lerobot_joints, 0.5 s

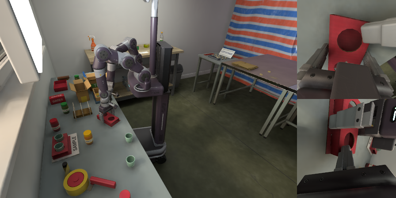R joints -40 24 68 74 -38 -40 101, 364 180 49, 26 74 -62, 21 58 78, 0. L joints 12 44 10 128 -5 -1 -54, 340 248 22, -1 0 -100, -73 -68 1, 94. Torso joints 694. Base. Camera 237 1204 775, -18 -83 -53, -98 20 2
{"right_j1.pos": -39.8, "right_j2.pos": 23.6, "right_j3.pos": 68.4, "right_j4.pos": 74.2, "right_j5.pos": -38.1, "right_j6.pos": -40.1, "right_j7.pos": 100.9, "right_grip.pos": 0, "left_j1.pos": 11.9, "left_j2.pos": 44.2, "left_j3.pos": 9.7, "left_j4.pos": 127.5, "left_j5.pos": -4.7, "left_j6.pos": -1.0, "left_j7.pos": -54.5, "left_grip.pos": 100, "t1.pos": 694.0, "forward.pos": 0.0, "left.pos": 0.0, "turn_left.pos": 0.0}

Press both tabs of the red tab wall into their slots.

{"right_j1.pos": -37.9, "right_j2.pos": 18.0, "right_j3.pos": 66.1, "right_j4.pos": 80.1, "right_j5.pos": -42.4, "right_j6.pos": -37.8, "right_j7.pos": 104.0, "right_grip.pos": 5, "left_j1.pos": 12.1, "left_j2.pos": 36.7, "left_j3.pos": 5.7, "left_j4.pos": 132.3, "left_j5.pos": 0.9, "left_j6.pos": 5.6, "left_j7.pos": -60.2, "left_grip.pos": 100, "t1.pos": 693.8, "forward.pos": 0.0, "left.pos": 0.0, "turn_left.pos": 0.0}
